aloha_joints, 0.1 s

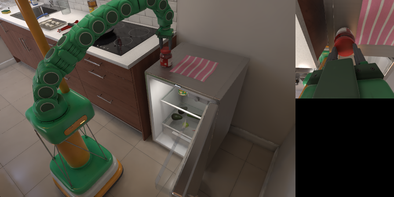R joints -66 20 -3 7 3 31 -34, 319 740 991, 0 0 -100, 97 26 0, 50. Camera 995 -222 1601, -51 55 -67, 78 62 -9
[-1.151, 0.342, -0.047, 0.120, 0.049, 0.544, -0.596, 0.53]

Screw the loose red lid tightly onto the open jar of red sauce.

[-1.156, 0.342, -0.044, 0.129, 0.045, 0.532, -0.519, 0.53]
